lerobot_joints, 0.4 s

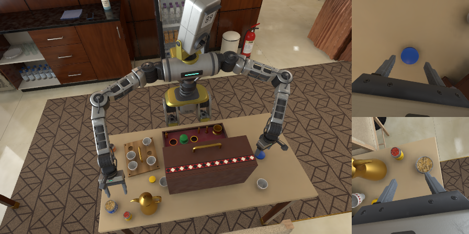R joints 85 63 -111 70 -86 42 7, 548 -469 95, 41 1 -91, 1 -100 -1, 74. L joints 69 63 -91 93 -101 71 52, 433 353 61, 0 0 -100, 34 -94 0, 76. Torso joints 449. Base. Camera 950 -186 1105, -64 6 -77, 16 99 -5
{"right_j1.pos": 85.2, "right_j2.pos": 63.1, "right_j3.pos": -111.0, "right_j4.pos": 70.3, "right_j5.pos": -85.7, "right_j6.pos": 41.6, "right_j7.pos": 6.9, "right_grip.pos": 67, "left_j1.pos": 68.8, "left_j2.pos": 63.0, "left_j3.pos": -90.8, "left_j4.pos": 92.6, "left_j5.pos": -100.9, "left_j6.pos": 71.1, "left_j7.pos": 51.7, "left_grip.pos": 69, "t1.pos": 449.4, "forward.pos": 0.0, "left.pos": 0.0, "turn_left.pos": 0.0}

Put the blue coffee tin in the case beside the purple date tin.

{"right_j1.pos": 80.5, "right_j2.pos": 51.6, "right_j3.pos": -107.5, "right_j4.pos": 45.3, "right_j5.pos": -76.4, "right_j6.pos": 47.8, "right_j7.pos": 0.8, "right_grip.pos": 67, "left_j1.pos": 68.9, "left_j2.pos": 63.0, "left_j3.pos": -90.8, "left_j4.pos": 92.7, "left_j5.pos": -100.9, "left_j6.pos": 71.1, "left_j7.pos": 51.7, "left_grip.pos": 69, "t1.pos": 449.4, "forward.pos": 0.0, "left.pos": 0.0, "turn_left.pos": 0.0}
